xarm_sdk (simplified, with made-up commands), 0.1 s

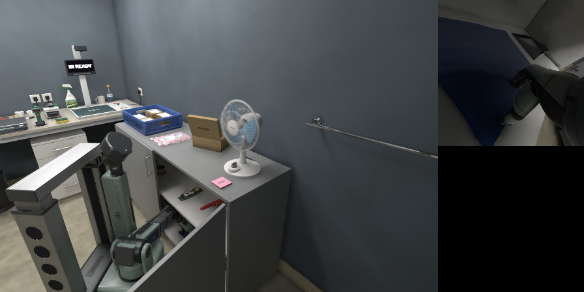R 200 540 115, -2 -4 -100, 94 -34 -1, 80, tips 15 -1 124, 21 95 125, 4 95 125, -12 95 122. Camera 564 -830 1479, -8 91 -40, 100 9 0
arm.set_servo_cartesian([200.5, 540.4, 114.6, -179.7, 2.4, 70.2])
arm.set_gripper_position(712)
arm.move_thumb(15.0, -0.7, 124.1)
arm.move_index(20.9, 94.6, 125.4)
arm.move_middle(4.0, 94.9, 125.1)
arm.move_ring(-12.5, 94.8, 121.6)

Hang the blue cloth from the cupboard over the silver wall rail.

arm.set_servo_cartesian([200.4, 540.4, 114.3, -179.4, 2.4, 70.2])
arm.set_gripper_position(688)
arm.move_thumb(15.0, 2.2, 125.1)
arm.move_index(21.0, 94.4, 125.8)
arm.move_middle(4.0, 92.6, 125.6)
arm.move_ring(-12.5, 92.8, 121.6)
